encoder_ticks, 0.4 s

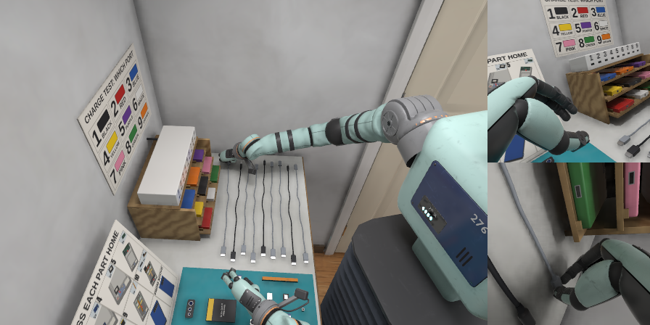R joints 1 47 -1 76 21 -53 29, 395 -630 14, -13 -51 -85, 97 -24 0, 0, tips 12 31 103, 13 49 105, 6 36 57. L joints 45 28 -66 92 12 -14 80, 449 -98 142, 3 -72 -69, -78 42 -47, 26, tips 13 -20 104, 18 -58 105, 4 -58 105. Torso joints 320. Base. Camera 505 225 875, -14 -69 -71, -98 19 0
2064,2584,2032,2909,2292,1443,2372,0,12,31,103,13,49,105,6,36,57,2555,2368,1294,3097,2190,1886,2956,26,13,-20,104,18,-58,105,4,-58,105,320,0,0,2048

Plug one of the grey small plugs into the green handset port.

2064,2583,2032,2906,2291,1446,2372,11,12,22,105,12,55,106,6,37,61,2555,2368,1294,3097,2190,1886,2956,26,13,-20,104,18,-59,105,4,-58,105,320,0,0,2048
